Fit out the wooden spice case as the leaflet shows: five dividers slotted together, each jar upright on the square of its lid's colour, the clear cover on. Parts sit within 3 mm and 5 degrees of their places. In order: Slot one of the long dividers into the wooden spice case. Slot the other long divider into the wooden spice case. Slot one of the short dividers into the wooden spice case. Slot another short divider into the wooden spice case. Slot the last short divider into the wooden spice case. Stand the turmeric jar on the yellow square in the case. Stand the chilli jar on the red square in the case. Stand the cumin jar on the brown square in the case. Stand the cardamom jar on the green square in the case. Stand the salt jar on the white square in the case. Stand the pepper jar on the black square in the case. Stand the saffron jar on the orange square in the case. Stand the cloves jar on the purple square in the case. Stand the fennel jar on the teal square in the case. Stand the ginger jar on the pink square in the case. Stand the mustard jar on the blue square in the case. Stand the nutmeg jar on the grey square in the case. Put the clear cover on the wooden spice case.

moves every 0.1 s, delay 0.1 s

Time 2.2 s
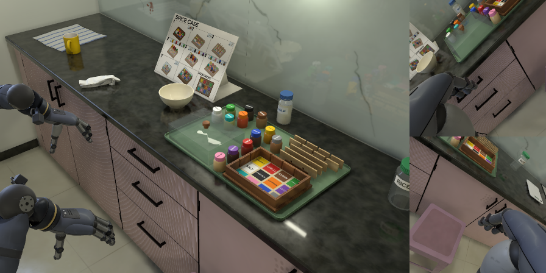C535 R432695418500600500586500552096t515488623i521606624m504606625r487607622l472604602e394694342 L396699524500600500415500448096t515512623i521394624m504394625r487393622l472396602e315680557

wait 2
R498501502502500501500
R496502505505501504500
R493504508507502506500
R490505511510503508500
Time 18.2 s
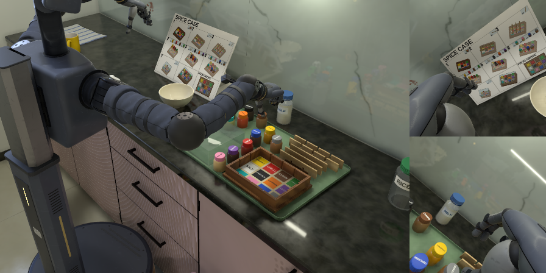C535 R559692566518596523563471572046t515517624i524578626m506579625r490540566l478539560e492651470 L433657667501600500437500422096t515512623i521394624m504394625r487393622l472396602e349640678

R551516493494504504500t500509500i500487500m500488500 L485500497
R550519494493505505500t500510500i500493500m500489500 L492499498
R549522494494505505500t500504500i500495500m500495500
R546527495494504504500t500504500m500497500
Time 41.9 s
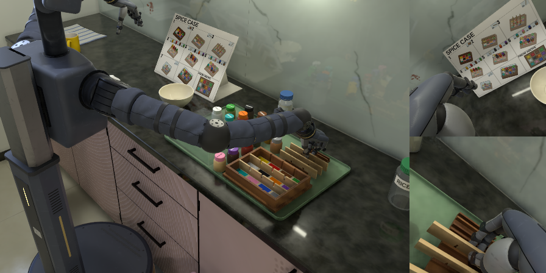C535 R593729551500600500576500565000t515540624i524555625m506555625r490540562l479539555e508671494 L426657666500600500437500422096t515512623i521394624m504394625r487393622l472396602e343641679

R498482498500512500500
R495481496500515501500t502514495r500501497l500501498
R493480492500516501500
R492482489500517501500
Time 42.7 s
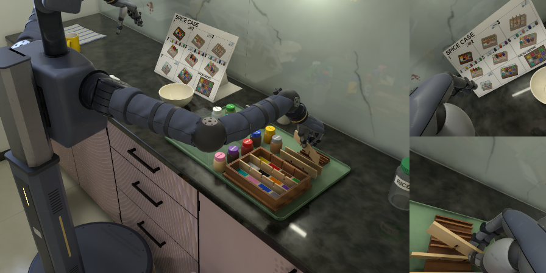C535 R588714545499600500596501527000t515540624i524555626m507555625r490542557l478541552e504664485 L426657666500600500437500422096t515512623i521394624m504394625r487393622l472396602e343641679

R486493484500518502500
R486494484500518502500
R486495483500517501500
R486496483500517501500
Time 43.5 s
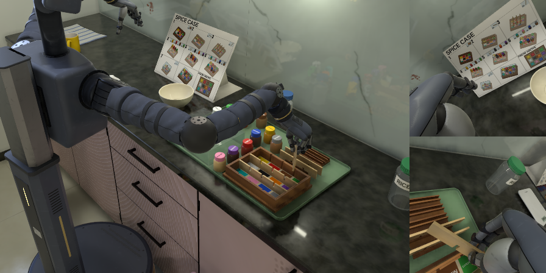C535 R575709530496600502596504474000t515540624i524555626m507555625r489542556l478542551e498657475 L426657666500600500437500422096t515512623i521394624m504394625r487393622l472396602e343641679

R486503483500518501500
R486504483500518501500
R486505483500517502500e496500494
R486508484500517502500
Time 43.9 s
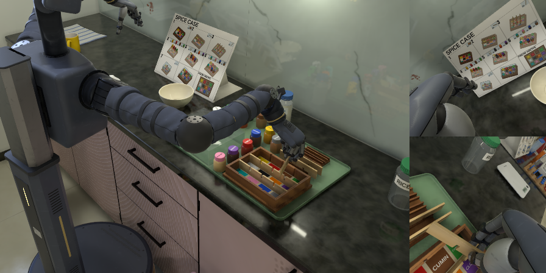C535 R569711522496600503586505449000t515540624i524555626m507555625r489542556l478542551e495655473 L426657666500600500437500422096t515512623i521394624m504394625r487393622l472396602e343641679

R488510486500517501500
R491513489499515501500
R494513493500513501500
R497511496500509501500
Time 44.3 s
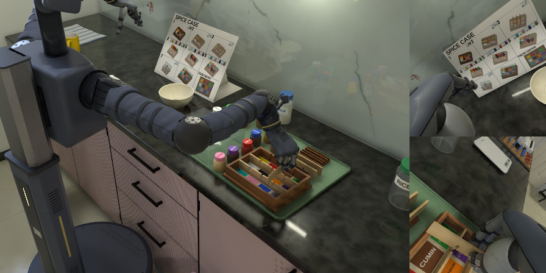C535 R564715516496600504570506429000t515540624i524555626m507555625r489542556l478542551e495655472 L426657666500600500437500422096t515512623i521394624m504394625r487393622l472396602e343641679

R499508499500505501500
R499505500
hold
hold
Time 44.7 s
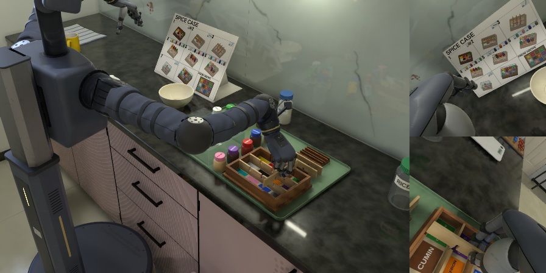C535 R563719515495600505563507422000t515540624i524555626m507555625r489542556l478542551e496656473 L426657666500600500437500422096t515512623i521394624m504394625r487393622l472396602e342641679

hold
R500501501498499499500
R500504502
R500505502499499500500
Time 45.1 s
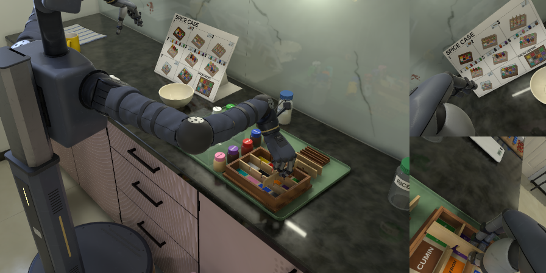C535 R563720515496600503564505423000t515540624i524555626m507555625r489542556l478542551e496656473 L426657666500600500437500422096t515512623i521394624m504394625r487393622l472396602e342641679

R500503500499500500500
R500502499
R500502500
R500502500
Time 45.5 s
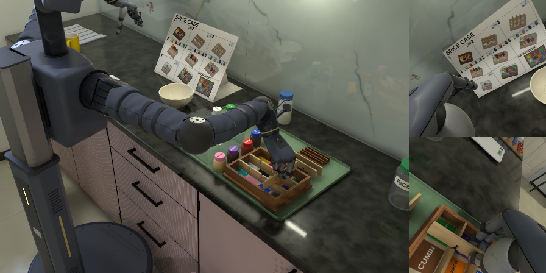C535 R563721515496600503564505423000t515540624i524555626m507555625r489542556l478542551e496657473 L426657666500600500437500422096t515512623i521394624m504394625r487393622l472396602e342641679

R501501499
R501500498
R501500498
R501501500499500499500
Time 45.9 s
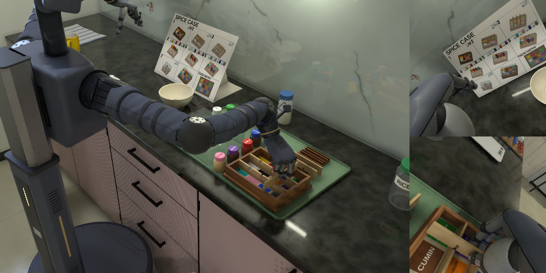C535 R563722515496600503564505423000t515540624i524555626m507555625r489542556l478542551e496657474 L426657666500600500437500422096t515512623i521394624m504394625r487393622l472396602e342641679

R500501502497500497500
R498502502496500497500
R497502501497500497500
R497503502497500497500
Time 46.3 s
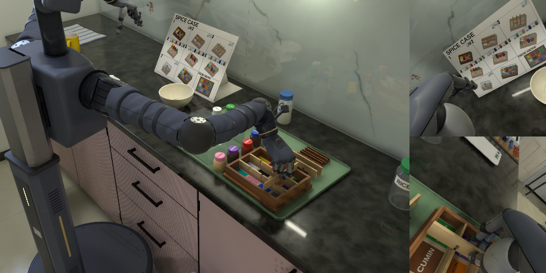C535 R563722515499600498564499423000t515540624i524555626m507555625r489542556l478542551e497657474 L426657666500600500437500422096t515512623i521394624m504394625r487393622l472396602e343641679

R498502502497500497500
R499501502498500498500
hold
hold
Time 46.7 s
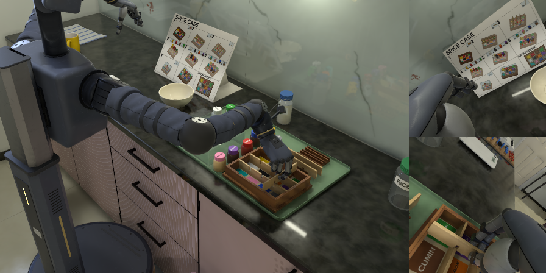C535 R562723516503600495564494423000t515540624i524555626m507555625r489542556l478542551e497658475 L426657666500600500437500422096t515512623i521394624m504394625r487393622l472396602e343641679

hold
R500501500
R500503500499500500500
R500504500
R500505500499500499500
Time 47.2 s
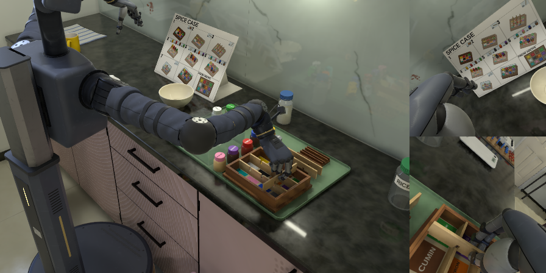C535 R563724516503600494564494423000t515540624i524555626m507555625r489542556l478542551e498658475 L426657666500600500437500422096t515512623i521394624m504394625r487393622l472396602e343641679

R499505501499500499500
R499505501499500499500
R500505500
R500505500
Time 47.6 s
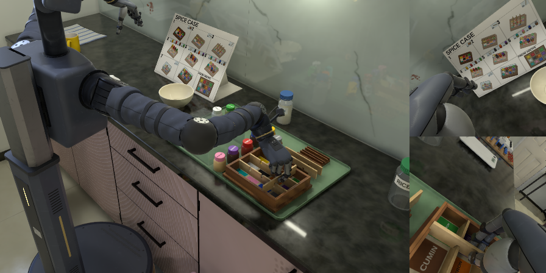C535 R562726516504600493563492423000t515540624i524555626m507555625r489542556l478542551e498659476 L426657666500600500437500422096t515512623i521394624m504394625r487393622l472396602e343641679

R500504500
R500504500
R500504500
R500505500
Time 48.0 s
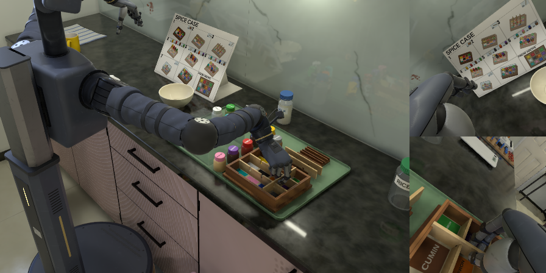C535 R562728516504600493563491423000t515540624i524555626m507555625r489542556l478542551e499659476 L426657666500600500437500422096t515512623i521394624m504394625r487393622l472396602e343641679

R500504500
hold
hold
Rt501510497i499494498m499494497
R500500500500499500500t500503499i500498499m500498499
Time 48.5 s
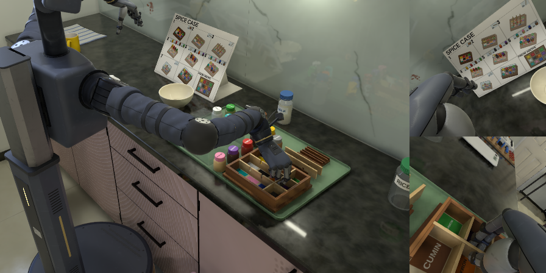C535 R563729516505600493563491423000t515540624i524555626m507555625r489542556l478542551e499659477 L426657666500600500437500422096t515512623i521394624m504394625r487393622l472396602e343641679

Rt500499500i500501500m500501500
R500500500500501500500t500498500i500502500m500502500
R500499500t500497500i500503500m500503500
R500498500t500496500i500504500m500504500
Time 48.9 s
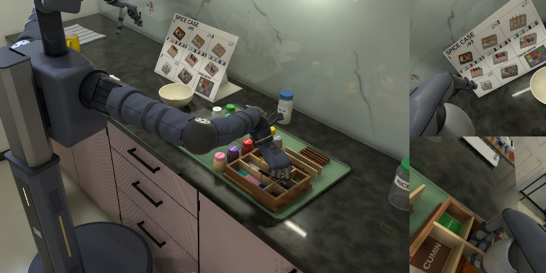C535 R563729516504600493563492423005t514537625i524557626m506557625r489542556l478542551e499659477 L426657666500600500437500422096t515512623i521394624m504394625r487393622l472396602e343641679

R500493500r500500503l501498503
R500487500500499500500r500499504l500499503
R501485501500496500500t501499500r500500505l501498505
R502487503500492500500r500500504l500499503
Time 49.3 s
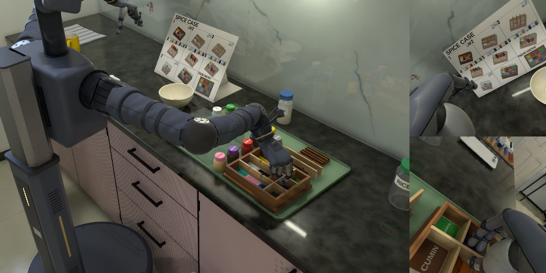C535 R563726516505600493564491424011t514534625i524560626m506561625r490542559l478541554e498659476 L426657666500600500437500422096t515512623i521394624m504394625r487393622l472396602e342641679

R505490507500487501500r500500503
R508492510500484501500r500500502l500500502
R510494512500483501500r500500502
R510496513500482501500l501500502
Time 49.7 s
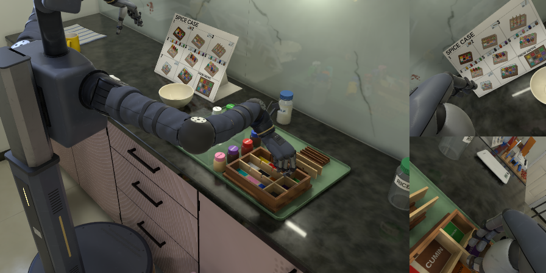C535 R565721520505600493579492439012t515534625i524560626m506561625r490542563l478540557e497657474 L426657666500600500437500422096t515512623i521394624m504394625r487393622l472396602e343641679

R510497512500482501500
R510498512501482501500r500499501l501500501
R510498512501482501500l500500501
R510498512501483500500
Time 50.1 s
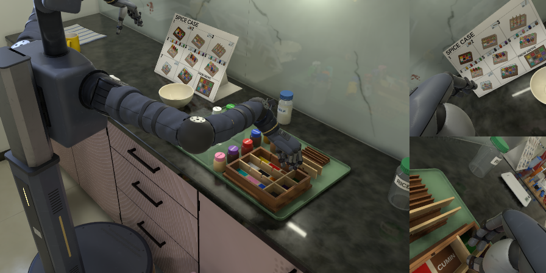C535 R570720525504600495593494463012t515534625i524560626m506561625r490541565l479540559e496656474 L426657666500600500437500422096t515512623i521394624m504394625r487393622l472396602e343641679

R510499512501483500500r500499501
R510499512500482501500
R510499513500482501500
R510500513501483501500
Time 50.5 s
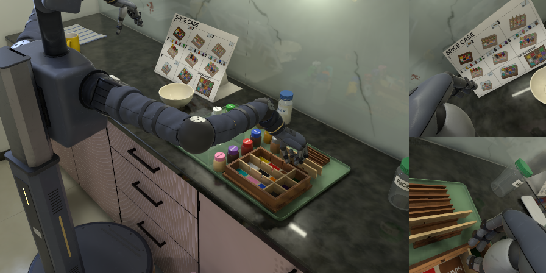C535 R575720531504600496599496489012t515534625i524560626m506561625r490540566l478540559e497656474 L426657666500600500437500422096t515512623i521394624m504394625r487393622l472396602e343641679

R510500513501483500500
R510500512501483500500
R510500512500482501500
R510501512500482501500
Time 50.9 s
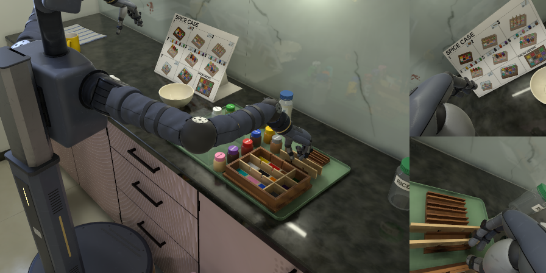C535 R579720536503600498599497516012t515534625i524560626m506561625r490540566l478540559e498658475 L426657666500600500437500422096t515512623i521394624m504394625r487393622l472396602e342641679

R510502512501483501500
R511502512501483501500
R511503513500482501500
R510503512500482500500
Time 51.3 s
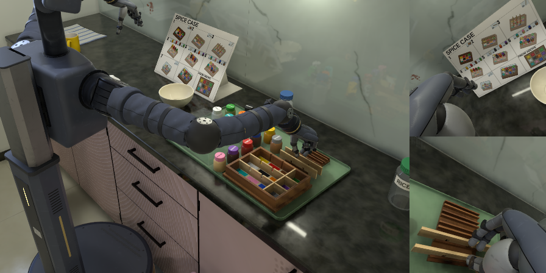C535 R584721542501600499591499542012t515534625i524560626m506561625r490540566l478540559e501661479 L426657666500600500437500422096t515512623i521394624m504394625r487393622l472396602e342641679

R508504510500484500500
R507506508500486500500
R504506506501490500500
R502504502500494500500
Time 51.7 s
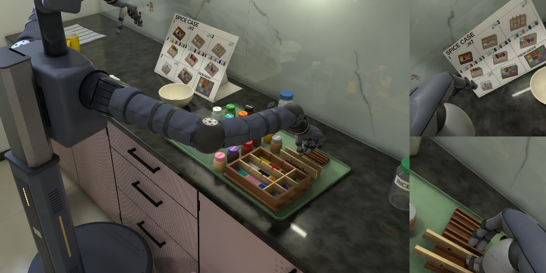C535 R587723547501600500579500562012t515534625i524560626m506561625r490540566l478540559e504664485 L426657666500600500437500422096t515512623i521394624m504394625r487393622l472396602e342641679

R501502500500497500500
hold
hold
R500504500
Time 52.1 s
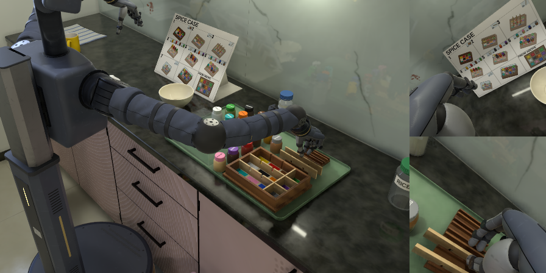C535 R588724547501600500576500565012t515534625i524560626m506561625r490540566l478540559e505665486 L426657666500600500437500422096t515512623i521394624m504394625r487393622l472396602e342641679

R500508500
R500511500
R499512500
R499510500500499500500
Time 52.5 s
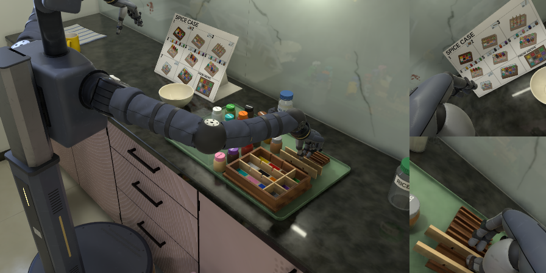C535 R588728547501600500576500565012t515534625i524560626m506561625r490540566l478540559e505666486 L426657666500600500437500422096t515512623i521394624m504394625r487393622l472396602e342641679

R500506500
hold
hold
R499500500
hold
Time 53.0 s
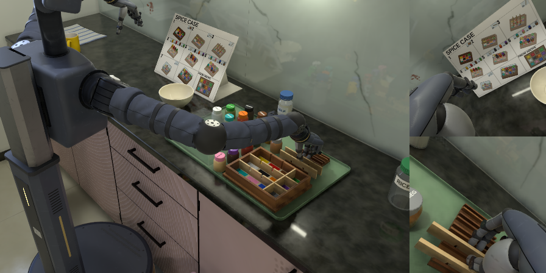C535 R588730547501600500575500566012t515534625i524560626m506561625r490540566l478540559e505667487 L426657666500600500437500422096t515512623i521394624m504394625r487393622l472396602e343641679

Rt500505500i500495500m500495500
Rt500506500i500494500
Rt500506500i500493500m500494500
Rt500506500i500494500m500494500
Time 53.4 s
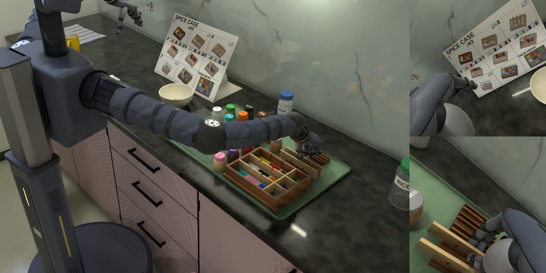C535 R588730547501600500576500566005t515537625i524557626m507557626r490540566l478540559e505667487 L426657666500600500437500422096t515512623i521394624m504394625r487393622l472396602e343641679

Rt500503499i499497499m500499499
Rt501509497i498495498m499498498r500500499
Rt501515495i498493497m499495497r500500497l501500498
Rt502519493i499494497m499494497
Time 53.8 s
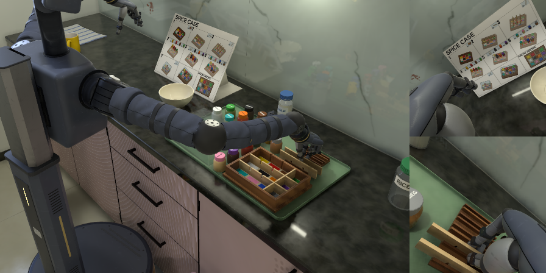C535 R588730547501600500576499566002t515537625i524553626m506555625r490540566l478540559e505667487 L426657666500600500437500422096t515512623i521394624m504394625r487393622l472396602e342641679

R500499500i499495497r500500497l501501497
R500494500t502517494i499495497r500500497
R500487500500501500500i498494497l501500498
R499484500500506501500i498494497r500500497l500500498
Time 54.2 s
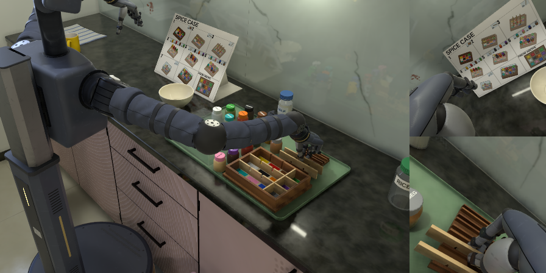C535 R588729547501600500576500565000t514538625i524552626m506554625r490540562l479540556e505667486 L426657666500600500437500422096t515512623i521394624m504394625r487393622l472396602e342641679

R498483499500512501500
R496482497500515501500i499496497r500501497l500500498
R494482496500517501500
R492483495500518501500t504517493i499494496r500501498l500501498
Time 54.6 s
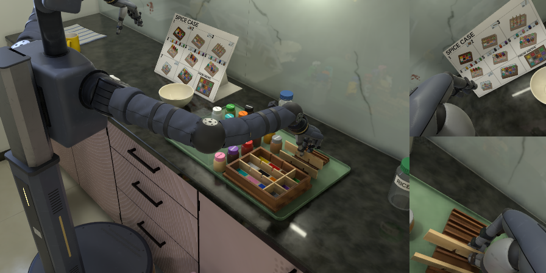C535 R587722546499600500585501553000t514538625i523553626m506555625r490540559l478540554e504664484 L426657666500600500437500422096t515512623i521394624m504394625r487393622l472396602e343641679

R490484494500517501500
R488486493500517501500
R487487491500518501500t502515495i498491497r500501499l500501499
R486489491500518501500
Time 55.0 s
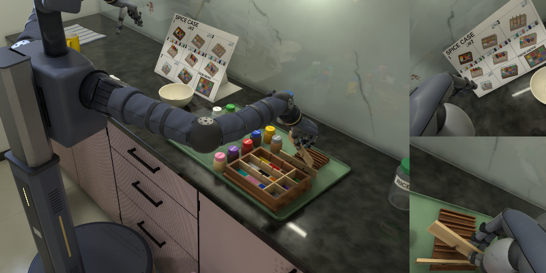C535 R582715543498600500596502528000t515540624i524555626m506555625r490541557l478541552e502661480 L426657666500600500437500422096t515512623i521394624m504394625r487393622l472396602e343641679

R485492490500517501500
R484494490500517501500r500501499
R484495490499518502500
R484496490499518502500
